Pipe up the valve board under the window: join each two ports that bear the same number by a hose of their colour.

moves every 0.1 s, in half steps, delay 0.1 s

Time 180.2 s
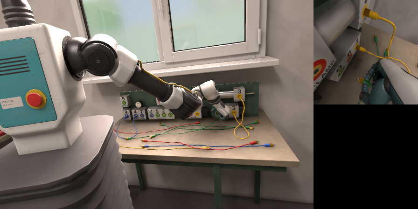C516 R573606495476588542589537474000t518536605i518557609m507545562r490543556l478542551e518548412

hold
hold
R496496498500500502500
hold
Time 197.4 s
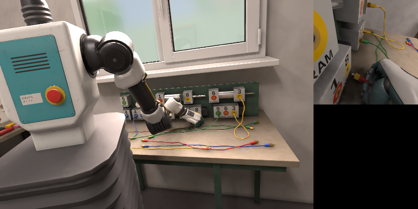C516 R545618509519590540590500456000t519539604i519555606m507544565r490541558l479541553e491567424

R498486496t501513493i503487493
R496474492t501515491i503485491m500501499r500501499
R499458480500502500500t500512494i502489494m500501499r500501499l500501499
R502450464500506500500t500508496i501492496m500501499
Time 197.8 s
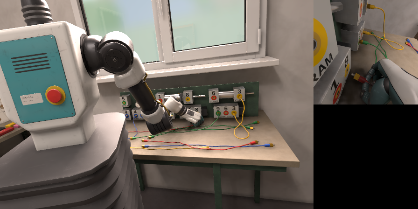C516 R545617509519590540590500456000t519539605i519554606m507544563r490542556l478541551e492567423

R511450440500514498500
R517458421500520498500
R522468411500524500500t500511494i502490494
R522474409500528500500t501513493i503488493
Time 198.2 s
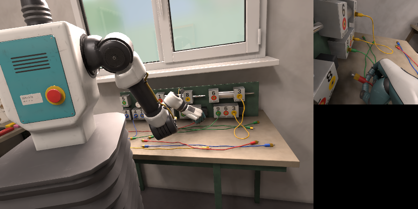C516 R547608498523589538586500449000t519539605i519554606m507545562r490543555l478542551e496569414

R524486411500532500500t501515491i503486491
R524500413498534500500t502517490i504484490
R526514417498536502500t502519488i504482488
R525524421496538504500t501515491i503485491
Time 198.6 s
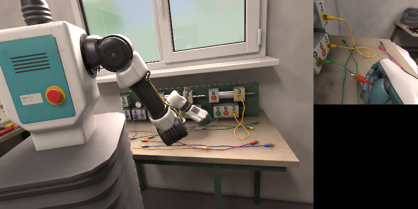C516 R552605481530590533574500433000t519539605i519554606m507545562r490543555l478542551e504569404

R523530433496534504500t501511494i502489494m500500499r500501499l500500499
R518532449494530506500t500508496i501492496
R511532466494522508500i501491496
R507530482496516508500m500500501r500500501l501500501
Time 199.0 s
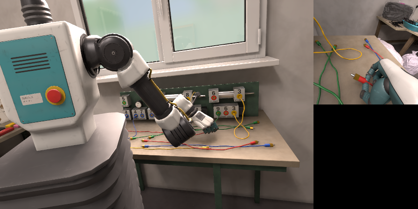C516 R557611467534591523557500418000t518539605i519554607m507546561r490544555l478542550e509568399

R502524490496510506500
R502516494496508504500
R500508498498504504500
hold
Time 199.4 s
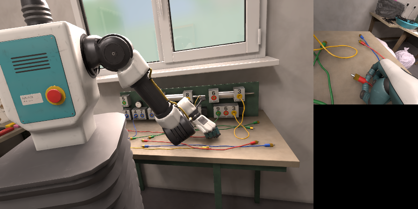C516 R558617464532593518549500413000t518539606i519554607m507545562r490544556l478542551e509567401

R498498498500500500500
hold
hold
R498496500t500508496i501493496m500499501r500499501l501499501
Rt500500499i500501499m500500502r500498503
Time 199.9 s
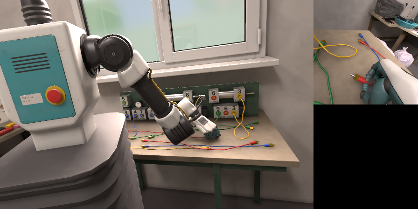C516 R558618464531593517548500413000t518539606i519554607m507545562r490544556l478542551e509567402

Rt499491501i499511500m500499505r500499505l501497505
Rt499488501i498514500m500499507r500498505l501498508
Rt499488502i498512501m500500506
Rt499492502m500500506r500500502l500500503
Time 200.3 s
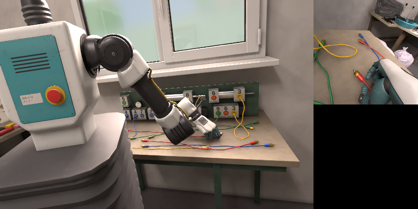C516 R558617464531593517549500413010t518530606i517566607m507544569r490541562l479539557e509567402

Rt500495500i500501500m500500505r500500502l500500501
Rt499496500r500500502
Rr500500502
Rr500500502
R498496500
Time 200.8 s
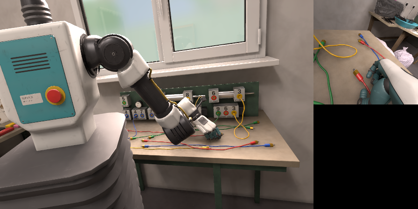C516 R558617464531593517549500413018t517524606i517569608m507544574r490541565l479539559e509567402

R498494500
Rt499500500
R498494500t500501500
R500494500t501502500
hold
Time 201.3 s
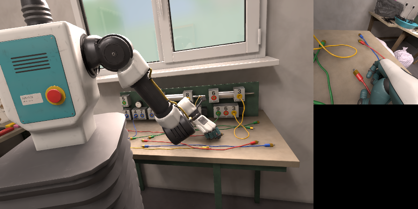C516 R558617464531593517549500413018t516524607i517569608m507544574r490541565l479539559e509567402

hold
R498496498t500501500
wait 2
R504498500502502498500
R512498503502502494500
R522500503504504492500
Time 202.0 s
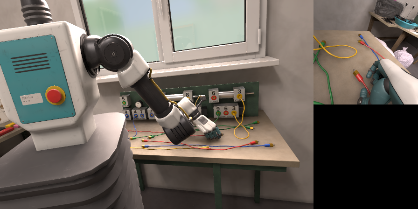C516 R558617464531593517549500413016t517525607i517569608m507544574r490541565l479539559e509567402

R524500503504504490500
R522500503506504490500
R516498503504502492500
hold
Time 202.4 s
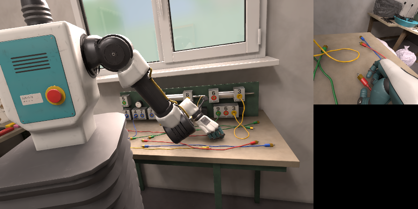C516 R563617465537591519546500411016t517525606i517569608m507544574r490541565l479539559e510567403

hold
hold
Rt500504500i500495500
hold
Rt500504500i500495500
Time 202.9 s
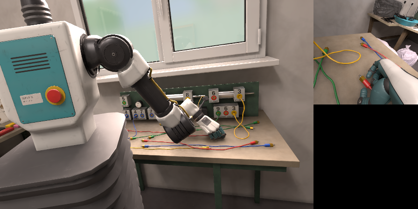C516 R565617465539590520546500411015t517526606i517567608m507544574r490541565l479539559e510567403

Ri501495500
Rt500502500i501495500
Rt500502500i501495500
Rt500503500i500495500
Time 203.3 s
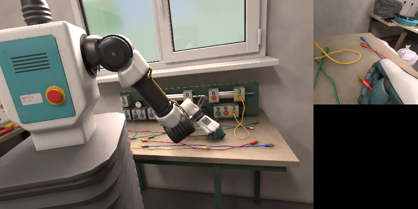C516 R565617465539590520546500411007t518530606i518561608m507544574r490541565l479539559e510567403

Rt500503498i500497498m500500499
Rt501511494i502490493m500500497r500500498l500500498
Rt502519489i504483488r500500497
Rt503519489i504482488m500500497l501500497
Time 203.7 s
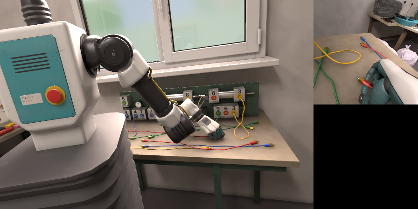C516 R565617465539590520546500411004t518532606i518558607m507544574r490541565l479539559e510567403

Rt503518491i504482489m500500497r500500497
Rt502514494i503486492m500500497r500500497l501501498
Rt501509497i502489495m500500497l500500498
Rt501507497i502490495m500500497r500500497l500500498
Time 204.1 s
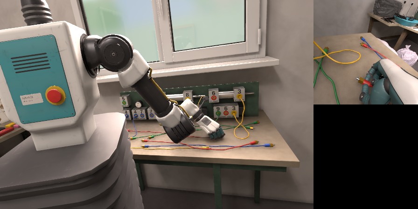C516 R565617465539590520546500411000t518535605i519557607m507544570r490541562l479539556e510567403

Rm500500497l500500498
Rm500500497r500501497l500501498
R500494500500500498500t502510495i503488492m500500497l500501498
R504486498498498496500t502511495i503487492
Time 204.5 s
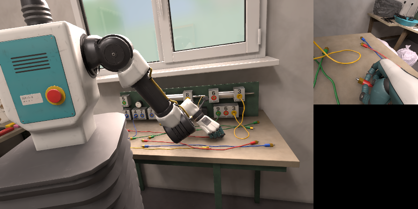C516 R565617465539590520546500411001t517535605i519557608m507544565r491541558l479540553e510567403

R508474498496496492500m500501498r499501499l500501499
R514458497493492484500l500501499
R518444493491490478500r499501499
R527424489487488471500
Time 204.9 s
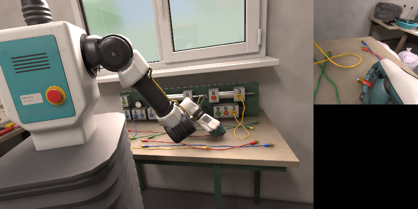C516 R566613465543588519548495412001t517535605i518557608m507545563r490542557l478541551e510566402

R535408486484486465500
R541398486480486461500i503486491r500501500
R543398484478488459500t502515492i503484489
R543394488480490459500t503517490i505482487
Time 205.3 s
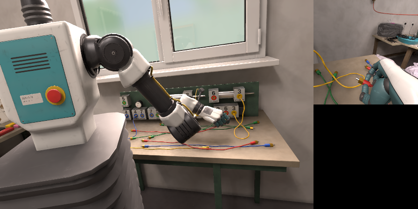C516 R572599463557580515552479417001t517535605i518557608m507545563r490542556l478542551e514565399

R542394490480490459500t503520488i504479484
R542392496480492461500t504523486i505477482
R540402506479490469500t504525483i506476479
R535424524478484489500t505525483
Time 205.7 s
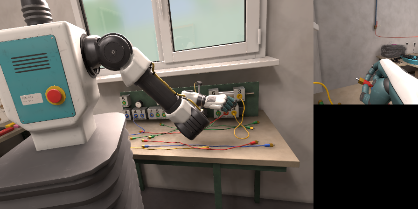C516 R583576461578562509548451427001t517535605i519556608m507545563r490543556l478542551e521560396

R526460543479478511500
R512514557485472531500t504521487i505478483m500500499r500501499l500500499
R497558564490468546500t503517491i504482487r500501498l500501499
R487582565496468554500t503518490i504481486r500500499
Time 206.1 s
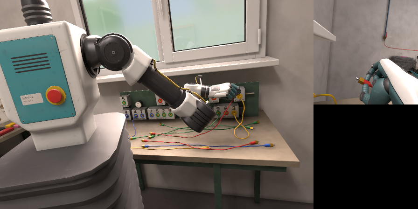C516 R589568468574566511559444441001t517535605i519557607m507545562r490543556l478542551e526555398

R483586565500468554500t504521487i505478483
R485588565504468554500t504524484i506476480m500500501l500499501
R487590564508470554500t505525483i506475479
R495592558514474557500
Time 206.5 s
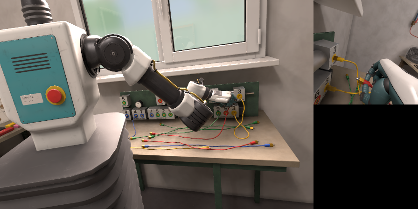C516 R585586481543587523585469458001t517535605i519556608m507545562r490543555l478542550e525556402

R502588548518478555500
R511570532518486547500
R511548521517492533500
R508522508509498516500
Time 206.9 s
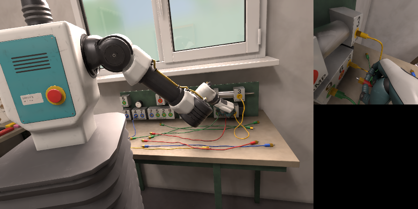C516 R584604492506593536595505471000t517535605i519557607m507545563r490543555l478542551e526554406

R502504502504500506500
R498494498t504523486i506477481
Rt504519489i505480485m500500498r500501499l500501499
Rt503515492i504483488m500501498l500501498
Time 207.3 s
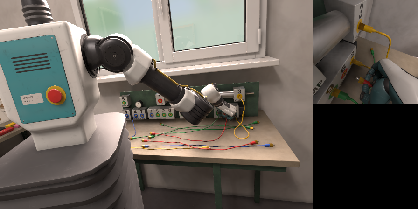C516 R585607494498592540595514472000t517535605i519557608m507545563r490543555l478542551e526553408

Rt503510495i503487491
R502496508500498498500t502510495l501500500
R503496520498496494500m500499501r500500501
R505498528496496492500
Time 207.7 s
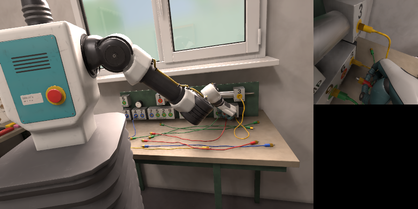C516 R585607494498592540595514472002t518535606i519556608m507546561r490544554l477543549e526553408

R505498530496496492500
R507496524
R505496518
R503496512500500498500
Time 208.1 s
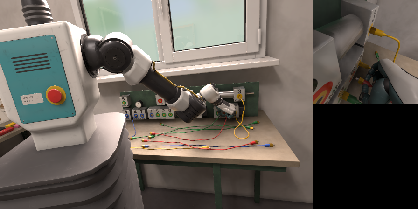C516 R587607499501593538596509474001t518535606i519556608m507545562r490544555l478542550e522554416

R501496512
R500494510t502512494m500500501r500499500l500499501
Rt503515492i504485489
Rt503518491i504482487
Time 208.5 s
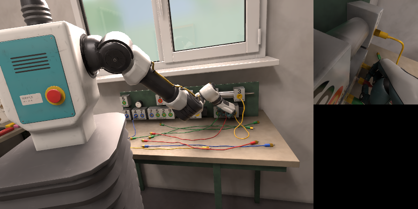C516 R588607502502593537596508474001t517535606i519556607m507545562r490544555l478542550e520553420

Rt504520488i505480484
Rt504523486i505478482
R500498504500502500500t505526483i507476479
R500496510500508502500
R497492516500512502500i506476479
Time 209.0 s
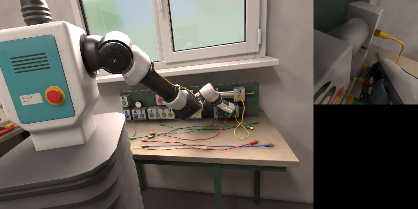C516 R588607502503593537596508474001t517535605i519556607m507545563r490543556l478541551e520553421

R497490520500514502500
R499490522500516500500
R499488524500516500500
R497488526500514500500
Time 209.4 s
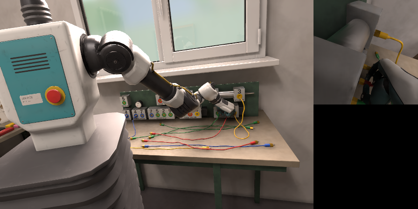C516 R588607503505593536593508464000t515536605i519557607m507545563r490543556l478541551e517551427

R497488528500510500500t507525482i506475480
R499488530502508500500
R497490524500506500500
R497488526502504498500
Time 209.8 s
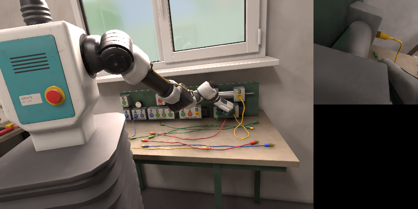C516 R588607505508594534590508457000t512537605i518557608m507545563r490543556l478541551e514548434

R497488528
R497488530
hold
hold
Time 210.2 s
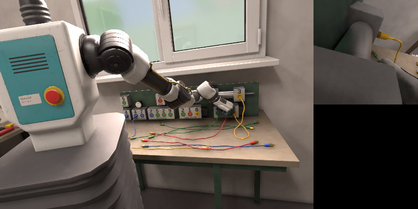C516 R588606505509594533589508454000t510538604i518558608m507545563r490543556l478541551e513546437

R499490520504490498500
R499490514506482498500
R500492510506476498500
R500494504504476498500
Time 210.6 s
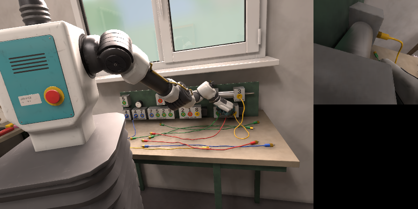C516 R588606505508593535590508458000t511538604i518558608m507545563r490543556l478541551e514548434

R500494502504474498500
R500494498504476500500
R498494500502484500500
hold
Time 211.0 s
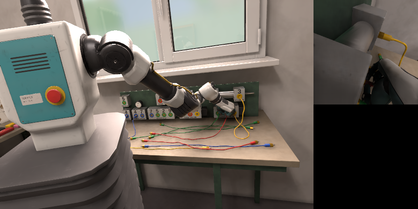C516 R588606505504593538595508471000t513537605i518558608m507545563r490543556l478541551e518552425

R498496502
hold
hold
R500496496500498502500
R500496492500498504500
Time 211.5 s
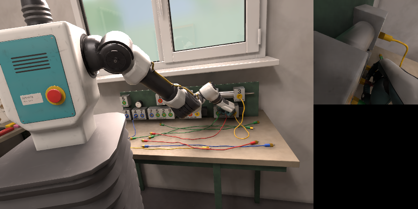C516 R588606504503593538597508475000t515537605i518558608m507545563r490543556l478541551e519552424

hold
hold
R500498494
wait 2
R498496498500500500500
hold
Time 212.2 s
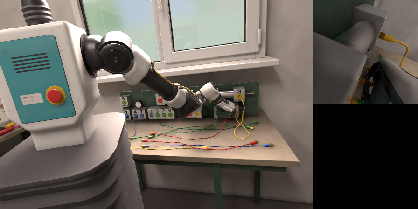C516 R588606504501593537597509476000t515537605i518558608m507545563r490543556l478541551e519552423

hold
Rt505524483i506474478
R498496498500500500500
hold
hold
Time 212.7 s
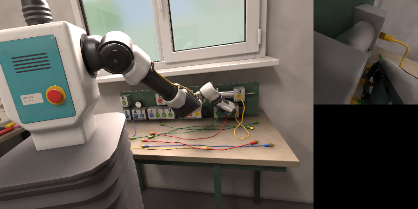C516 R588606504502593537597508475000t515537605i518558608m507545563r490543556l478541551e519552424

hold
Rt503518489i504480486
Rt501506497i501493497
Rt500499500i500501500
Rt500497500i499503500
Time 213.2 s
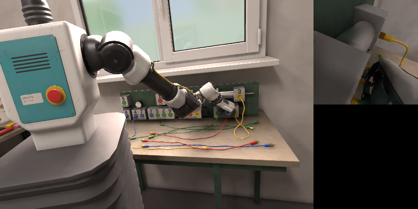C516 R588606504502593537596508475000t515537605i519558608m507545563r490543556l478541551e519552424

R498496498t501495500i500505499r500500501
Rt502493502i499506499m500499505r500499502l500499501
Rt503493501i499507499m500499506r500498506l501498505
Rt503494502m500500506r500499504l501499504
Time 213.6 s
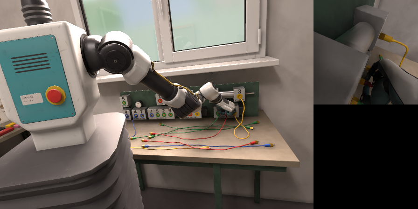C516 R588606504502593537597508475004t515534605i518560607m507545563r490543556l478541551e519552424

R498500496t502495501i499506501m499500506r500497504l501499506
R503494488502502502500t502495501i499506502m499500505r500498504
R507486478t501496501m500499504l501499504
R505472468t500499501i499505503m500500502l500500502
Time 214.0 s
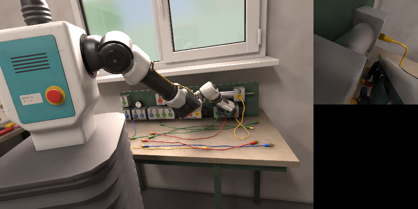C516 R588605504501593538597509476011t518527606i518564606m506544572r490539563l478539558e520552423

R492462464500498500500t499503500m500500501r500501501l500500501
R462456462498490500500i500501501r500501501
R430462463494482502500t499503499i500497499r500501501
R397480463492474502500i500496499r500500501
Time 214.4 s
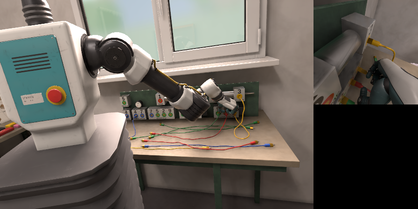C516 R587600498501593538597509477013t518528607i517568609m506544574r490540565l478539559e526551411

R381502467490470502500
R371518470492468502500
R373526472496468502500
R373530470500466502500
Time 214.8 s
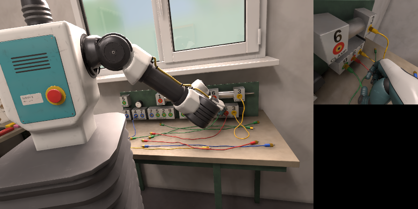C516 R568599492495594532599508492010t518529606i517565608m506544574r490540566l478539559e529553397

R373530468504466500500
R373526468508468500500
R373522466512470501500
R375514465514472499500
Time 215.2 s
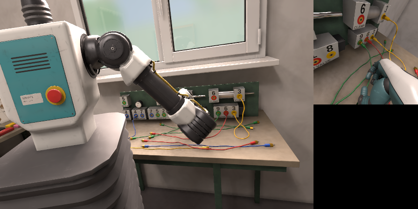C516 R541605485487594531598508517010t518530606i517565608m506544574r490540566l478539559e521560384

R380506463516474497500
R399498466516480495500
R427494473514486497500
R463496484508492498500
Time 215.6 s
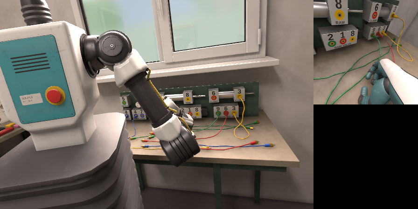C516 R518607479483591538594503534010t518530606i517565608m506544574r490540566l478539559e504569371

R486498495
hold
hold
hold
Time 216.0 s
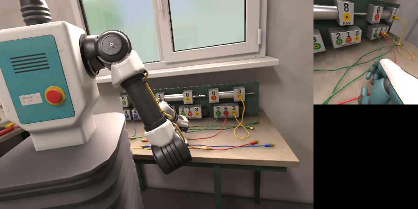C516 R513607477483590541593501537010t518530606i517565608m506544574r490540566l478539559e500570367

hold
hold
R498498502
hold
R498498502
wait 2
B500501502
B500510512
